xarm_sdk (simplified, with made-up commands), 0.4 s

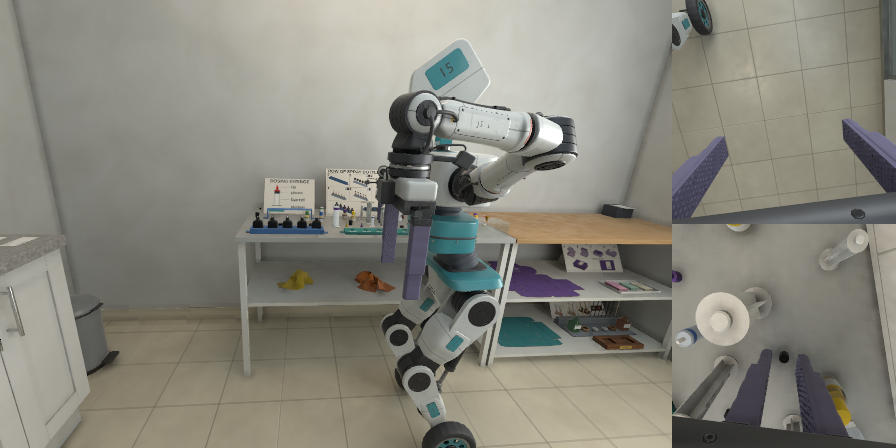R 125 -573 30, 0 0 -100, -40 -92 0, 27. L 386 600 244, 0 0 -100, 0 100 0, 128. Base. Camera 549 1080 469, -10 -96 -28, -99 10 4
right.set_servo_cartesian([124.7, -573.3, 30.5, -179.9, 0.3, -23.5])
right.set_gripper_position(181)
left.set_servo_cartesian([385.9, 599.6, 244.4, -180.0, 0.0, -180.0])
left.set_gripper_position(850)
base.move(0.0, 0.0, 0.0)

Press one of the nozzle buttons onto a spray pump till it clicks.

right.set_servo_cartesian([124.7, -573.6, 13.9, -179.9, 0.2, -23.6])
right.set_gripper_position(2)
left.set_servo_cartesian([385.8, 599.7, 244.3, -180.0, 0.0, -180.0])
